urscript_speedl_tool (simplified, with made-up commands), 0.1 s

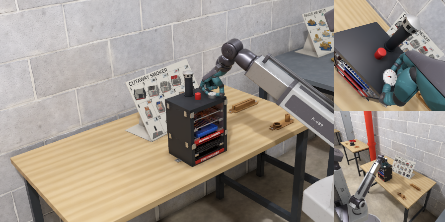R 152 702 1659, 10 99 -10, -75 14 65, 14, tips 16 23 105, 18 71 104, 7 32 76, -8 29 69, -17 31 60. Base. Camera 959, -2 41 91, 100 6 0

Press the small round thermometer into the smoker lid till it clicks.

speedl(in_tool([-0.008, -0.006, -0.015, 0.00, 0.00, 0.00]), a=5)
rq_move(254)
set_thumb([0.000, 0.000, 0.000])
set_index([0.000, 0.000, 0.000])
set_middle([0.000, 0.000, 0.000])
set_ring([0.000, 0.000, 0.000])
set_little([0.000, 0.000, 0.000])
set_base([0.000, 0.000, 0.00])
